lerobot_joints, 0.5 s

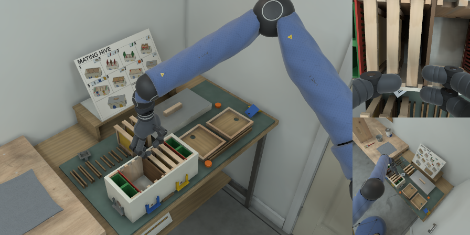R joints -4 127 -35 96 -51 33 83, 453 -894 182, -4 0 -100, 97 24 -4, 24, tips 0 -24 158, 15 22 160, -15 22 160. Torso joints 624. Base. Camera 818 -18 1189, -36 -65 -66, -87 49 -1
{"j1.pos": -3.5, "j2.pos": 127.0, "j3.pos": -34.5, "j4.pos": 95.7, "j5.pos": -50.7, "j6.pos": 33.3, "j7.pos": 82.8, "grip.pos": 16, "thumb_x.pos": 0.0, "thumb_y.pos": -24.0, "thumb_z.pos": 158.4, "index_x.pos": 15.2, "index_y.pos": 22.4, "index_z.pos": 160.3, "middle_x.pos": -15.2, "middle_y.pos": 22.3, "middle_z.pos": 160.3, "t1.pos": 623.5, "forward.pos": 0.0, "left.pos": 0.0, "turn_left.pos": 0.0}

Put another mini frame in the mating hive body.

{"j1.pos": -14.0, "j2.pos": 123.5, "j3.pos": -32.3, "j4.pos": 78.2, "j5.pos": -48.6, "j6.pos": 40.6, "j7.pos": 74.2, "grip.pos": 16, "thumb_x.pos": 0.0, "thumb_y.pos": -23.7, "thumb_z.pos": 157.8, "index_x.pos": 15.2, "index_y.pos": 22.2, "index_z.pos": 160.4, "middle_x.pos": -15.2, "middle_y.pos": 22.9, "middle_z.pos": 160.2, "t1.pos": 622.9, "forward.pos": 0.0, "left.pos": 0.0, "turn_left.pos": 0.0}
